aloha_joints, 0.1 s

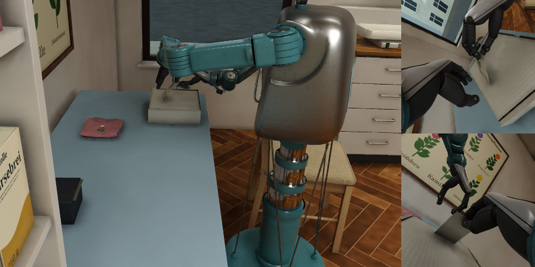R joints 47 43 -84 104 -66 -49 123, 537 -101 144, 78 36 -52, 50 14 85, 0, tips 15 43 122, 21 54 124, 4 56 124. L joints 82 16 -89 78 63 -44 -5, 585 -20 153, 31 8 -95, -37 93 -5, 39, tips 15 -20 124, 21 -74 125, 4 -74 125. Torso joints 355. Base. Camera -155 1398 710, 32 -84 -44, -92 -38 5
[1.433, 0.285, -1.545, 1.355, 1.102, -0.767, -0.091, 0.41, 0.015, -0.020, 0.124, 0.021, -0.074, 0.125, 0.004, -0.074, 0.125, 0.813, 0.758, -1.471, 1.823, -1.151, -0.858, 2.142, 0.00, 0.015, 0.043, 0.122, 0.021, 0.054, 0.124, 0.004, 0.056, 0.124, 0.355, 0.000, 0.000, 0.000]

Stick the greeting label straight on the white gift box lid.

[1.427, 0.256, -1.545, 1.320, 1.100, -0.761, -0.098, 0.41, 0.015, -0.020, 0.124, 0.021, -0.074, 0.125, 0.004, -0.074, 0.125, 0.800, 0.758, -1.474, 1.812, -1.175, -0.861, 2.159, 0.00, 0.016, 0.048, 0.120, 0.020, 0.047, 0.122, 0.004, 0.055, 0.123, 0.355, 0.000, 0.000, 0.000]
